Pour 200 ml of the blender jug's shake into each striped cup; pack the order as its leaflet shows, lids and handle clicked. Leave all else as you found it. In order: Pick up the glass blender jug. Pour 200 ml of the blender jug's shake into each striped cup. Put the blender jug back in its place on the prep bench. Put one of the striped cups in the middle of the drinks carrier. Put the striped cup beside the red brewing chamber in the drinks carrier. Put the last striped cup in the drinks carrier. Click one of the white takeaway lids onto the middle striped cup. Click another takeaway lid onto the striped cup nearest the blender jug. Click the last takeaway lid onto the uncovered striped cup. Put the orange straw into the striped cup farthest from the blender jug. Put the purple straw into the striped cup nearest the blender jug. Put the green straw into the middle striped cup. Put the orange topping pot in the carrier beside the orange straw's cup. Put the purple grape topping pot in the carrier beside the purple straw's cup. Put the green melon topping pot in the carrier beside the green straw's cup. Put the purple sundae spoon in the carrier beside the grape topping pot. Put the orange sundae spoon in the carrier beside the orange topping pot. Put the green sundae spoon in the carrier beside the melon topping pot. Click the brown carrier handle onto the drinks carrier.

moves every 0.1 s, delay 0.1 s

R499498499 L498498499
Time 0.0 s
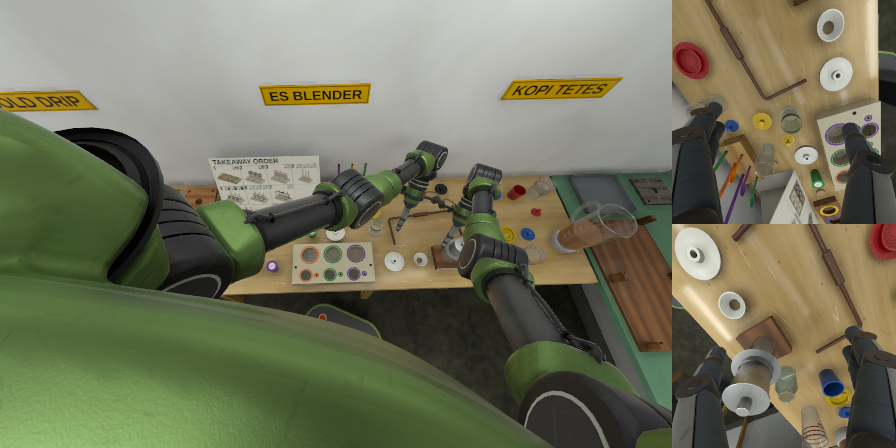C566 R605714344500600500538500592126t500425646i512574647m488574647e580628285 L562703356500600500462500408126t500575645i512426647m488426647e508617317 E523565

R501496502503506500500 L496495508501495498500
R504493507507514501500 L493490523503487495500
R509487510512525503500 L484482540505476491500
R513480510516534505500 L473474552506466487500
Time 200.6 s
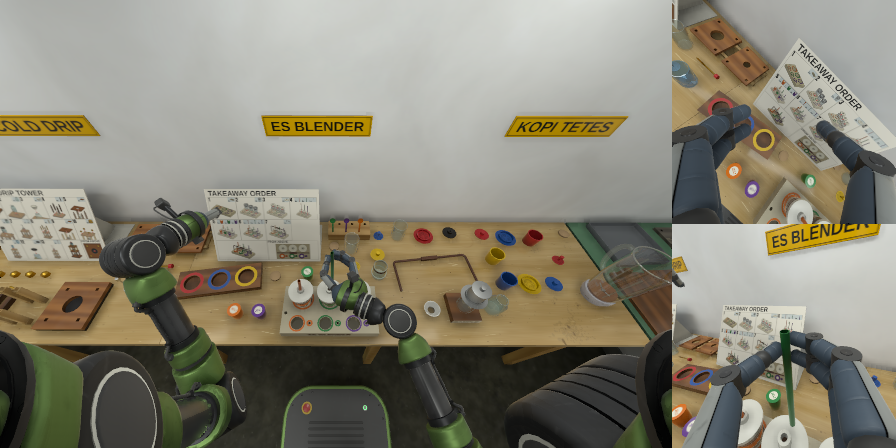C552 R496650335458507591591499542005t500491646i512513646m488513647e568652212 L408633354475573564577475559071t500545645i512456646m488456646e438658255 E500552

hold
R500500499
hold
hold
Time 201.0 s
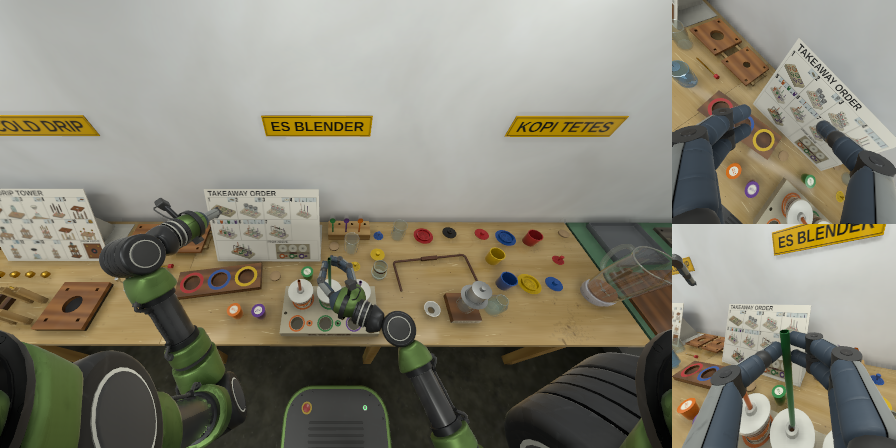C552 R495651334458507590590499543005t500491646i512513646m488513647e569652211 L408633354475573564577475559071t500545645i512456646m488456646e438658255 E500552

hold
R500502499
R499505499
R498507499
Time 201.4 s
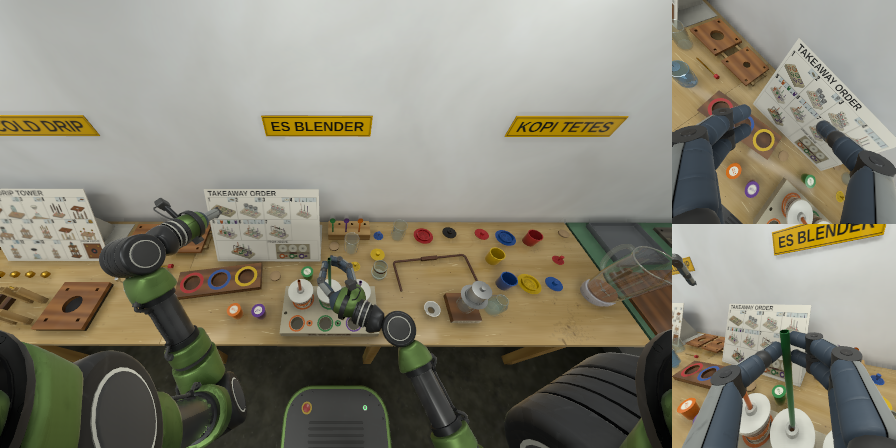C552 R495651334457507590590499543005t500491646i512513646m488513647e569652212 L408633354475573564577475559071t500545645i512456646m488456646e438658255 E500552

R499507499
R499506499
R500505499
R500506498
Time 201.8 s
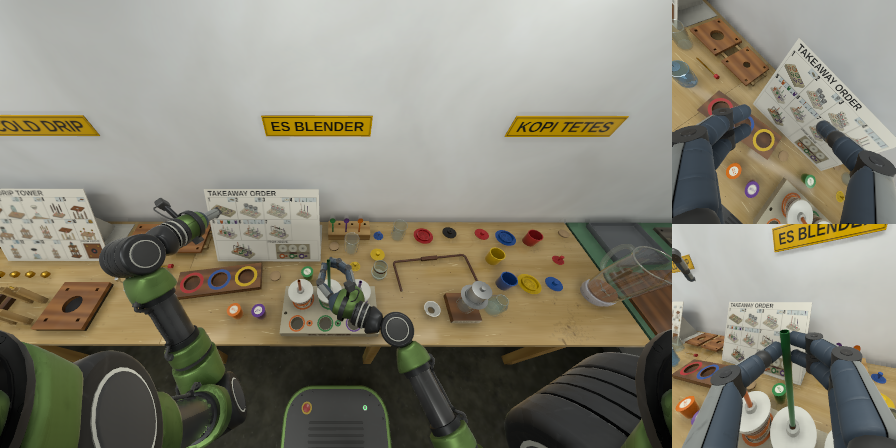C552 R494654334457507590590499543005t500491646i512513646m488513647e569652212 L408633354475573564577475559071t500545645i512456646m488456646e438658255 E500552

R501507498
R501506499
R500503499
hold
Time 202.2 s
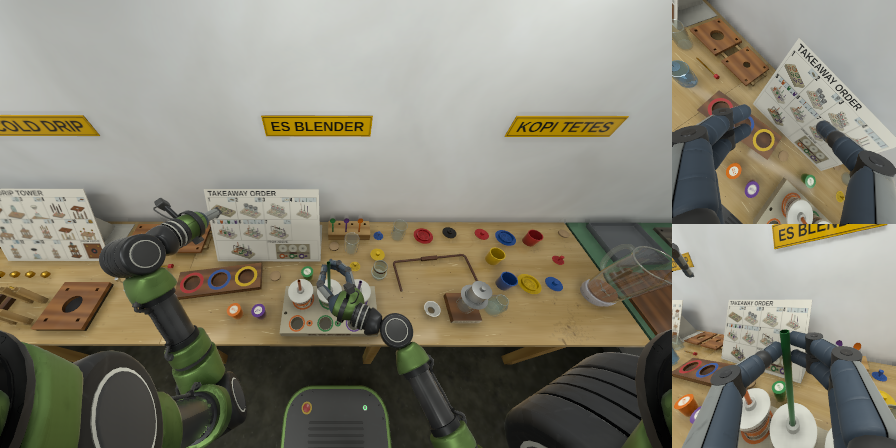C552 R495656334457507590590499543005t500491646i512513646m488513647e569652212 L408633354475573564577475559071t500545645i512456646m488456646e438658255 E500552

hold
hold
R500508500499500500500
R500517500
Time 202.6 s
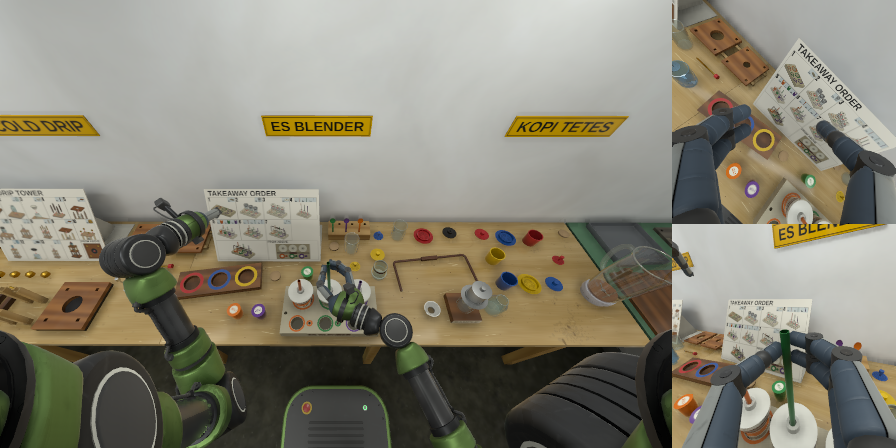C552 R494656333457507590590499543005t500491646i512513646m488513647e569652212 L408633354475573564577475559071t500545645i512456646m488456646e438658255 E500552

R500529500499500499500
R500536500
R500542500
R500544499
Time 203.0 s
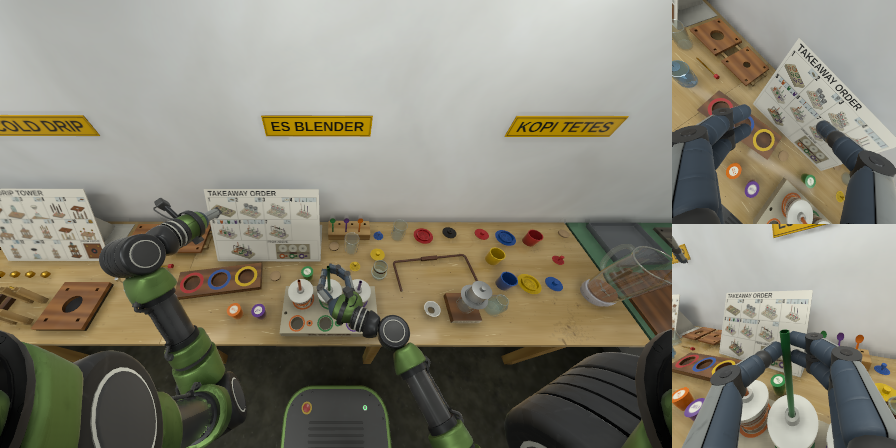C552 R494666334457508590590499543005t500491646i512513646m488513647e569653213 L408633354475573564577475559071t500545645i512456646m488456646e438658255 E500552

R500539499
R500532499
R501523499
R501516499499500500500
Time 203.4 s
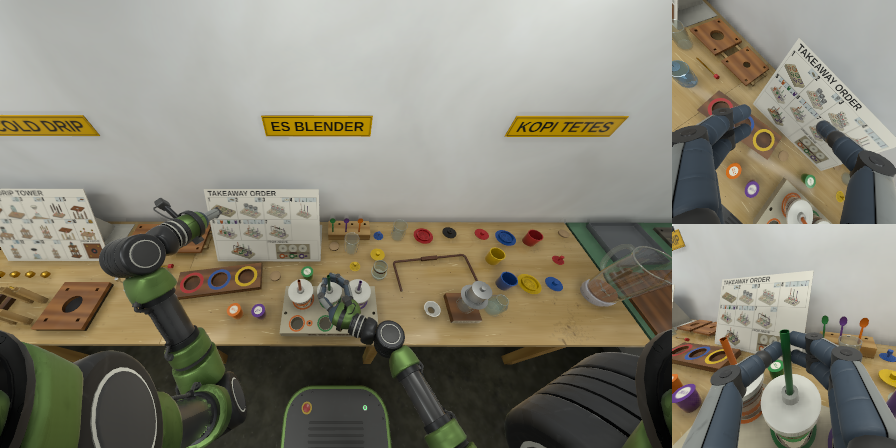C552 R494679334458508590590499543005t500491646i512513646m488513646e568654215 L408633354475573564577475559071t500545645i512456646m488456646e438658255 E500552

hold
R500503499
hold
hold
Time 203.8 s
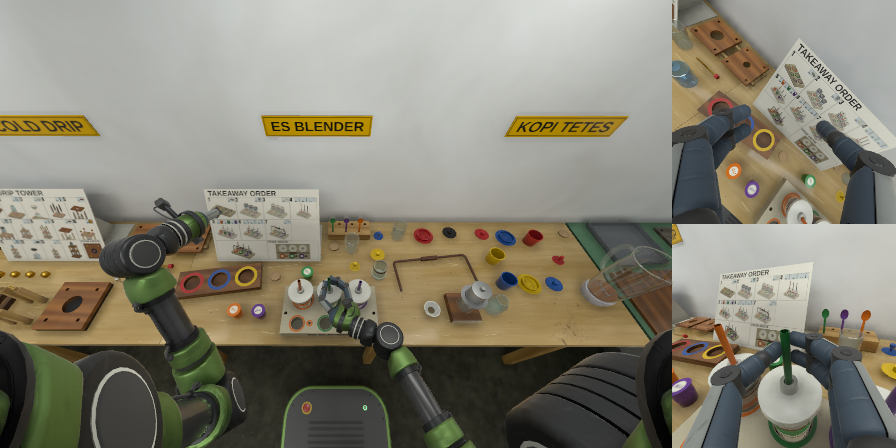C552 R494682334458509590590499543005t500491646i512513646m488513646e568654215 L408633354475573564577475559071t500545645i512456646m488456646e438658255 E500552

Rt500506497i500495498m500494498 L501516492495499497500
R501500498t500502499i500498499m500498499 L502534484489497494500
R501499498t500499500i500501500m500501500 L503554476483495491500
R502497496t500498500i500502500m500502500 L504564471481494490500
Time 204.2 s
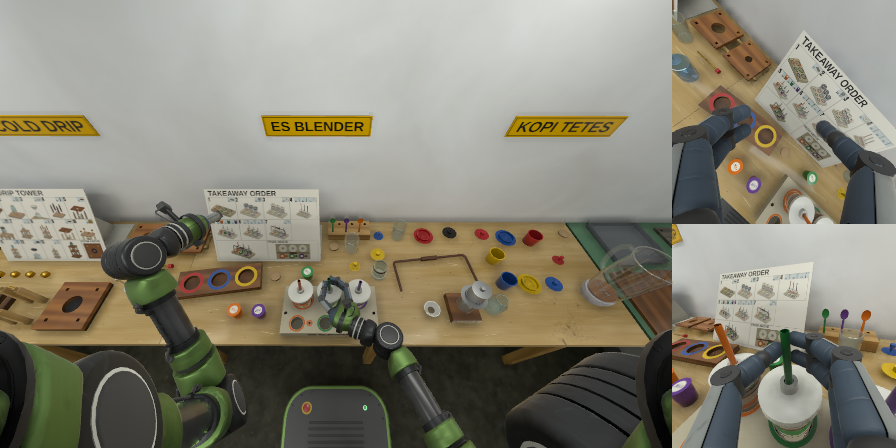C552 R494682334458509590590499543006t500490646i512513646m488513647e568654215 L409640351477578558575476562071t500545645i512456646m488456646e440659251 E500552

R507486488t500497500i500503500m500503500 L505571468479493489500
R515474480499501501500t500496500i500504500m500504500 L505573467478493489500
R533463483495506503500t500491500i500506500m500506500 L505573467478493488500
R550460493490512505500i500503500m500503500 L505573467478493488500
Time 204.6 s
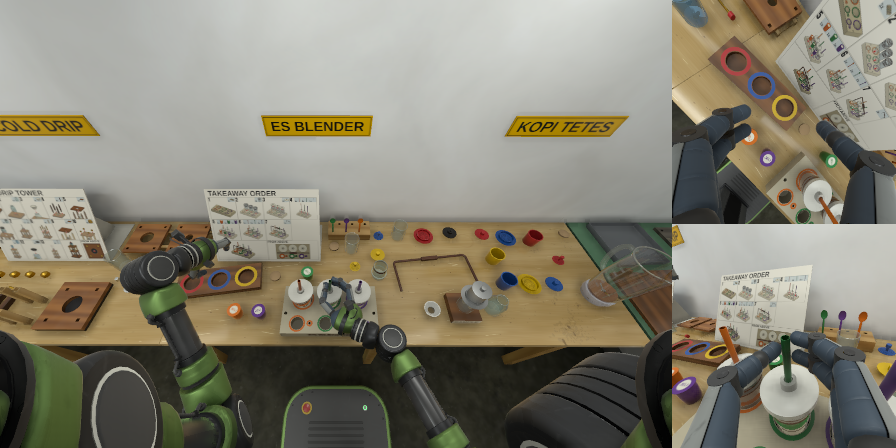C552 R497677330458510590591500542013t500487646i512517647m488517647e569651208 L410665340484592535567484573071t500545645i512456646m488456646e445659242 E500552

R563460507486518506500i500501500m500501500 L504572468478493489500
R569463516484520507500 L504569470479494490500
R571466521484522508500 L503557475482495491500
R573467522483522508500 L502543481487496493500
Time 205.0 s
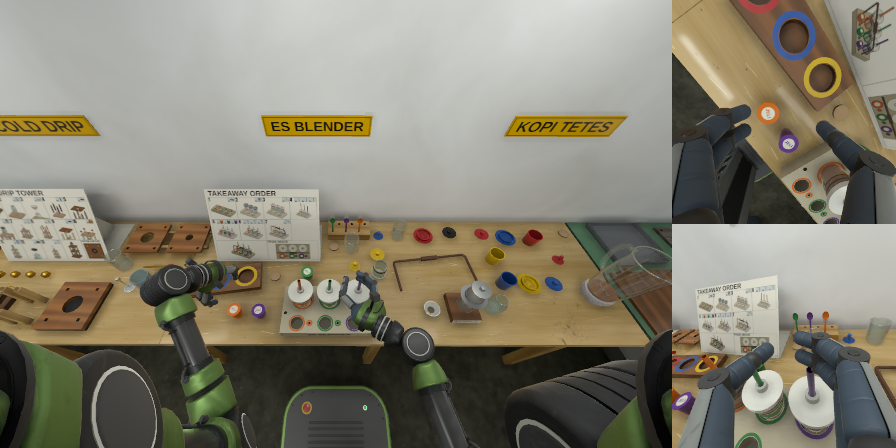C552 R519664333475523594597512523022t500480646i512519647m488519647e559647199 L412689329495599509559495581071t500545645i512456646m488456646e447659239 E500552

R573467523483522508500 L501525489492498496500
R574467523483522507500
R561473519486519506500
R538483511491512504500
